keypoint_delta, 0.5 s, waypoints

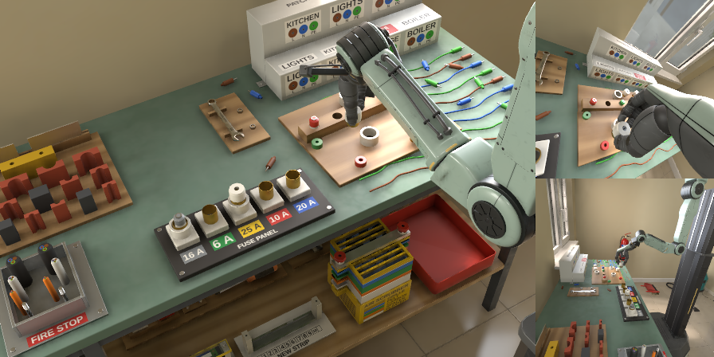R 124 809 976, 1 100 0, 18 0 98, 25, tips 19 34 148, 31 78 150, 7 78 149, -14 51 68. Base. Camera 975, -4 71 70, 100 6 0

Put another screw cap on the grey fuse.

R427501463519499516476499483t501513496i499492498m500494498r500499500
